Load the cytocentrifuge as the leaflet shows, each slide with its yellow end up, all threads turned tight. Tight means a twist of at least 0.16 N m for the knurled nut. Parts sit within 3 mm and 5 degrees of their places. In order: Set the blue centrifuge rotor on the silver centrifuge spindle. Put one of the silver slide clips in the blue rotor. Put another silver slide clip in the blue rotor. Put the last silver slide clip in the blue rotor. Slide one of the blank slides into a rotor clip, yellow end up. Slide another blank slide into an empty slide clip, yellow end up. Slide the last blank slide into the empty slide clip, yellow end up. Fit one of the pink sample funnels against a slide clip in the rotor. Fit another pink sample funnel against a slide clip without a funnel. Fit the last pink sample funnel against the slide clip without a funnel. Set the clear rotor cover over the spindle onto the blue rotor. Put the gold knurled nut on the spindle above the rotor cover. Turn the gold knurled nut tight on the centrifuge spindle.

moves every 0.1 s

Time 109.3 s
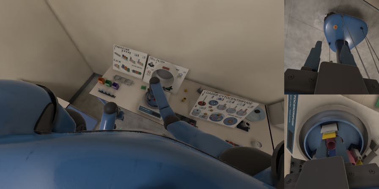C562 R524703355500600500488500599020e544641277 L456687297500600500599500484044e443643220

hold
hold
R500499499
R500494499
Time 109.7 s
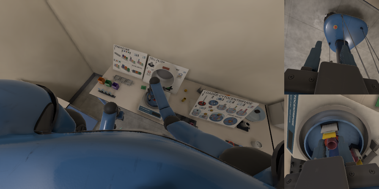C562 R524703354500600500488500599030e544641277 L456687297500600500599500484044e443643220

R500488499500500500504
R500480492500504500500
R502474481500510500508
R505476468500517500500
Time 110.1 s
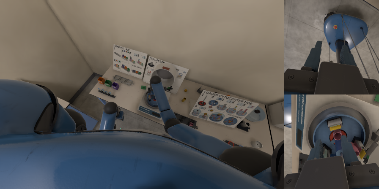C562 R524693349500600501499499600042e544643273 L456687297500600500599500484044e443643220

R508481457499524500500
R517490456499527500500
R528497462499528500500
R538505468499528500500
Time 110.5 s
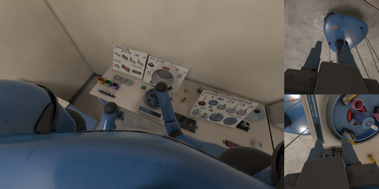C562 R533689331500600500538500592042e549649258 L456687297500600500599500484044e443643220

R545510473499528500503
R549512475499528500500
R549512476500528499500
R548512476500528499500
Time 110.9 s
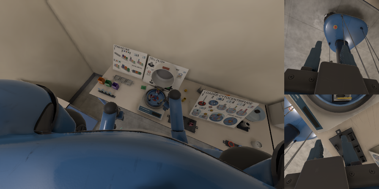C562 R554695320500600500574500568045e554652243 L456687297500600500599500484044e443643220

R548512475500527500500
R548512475500527499500
R548512475499528499500
R549512476500528499500
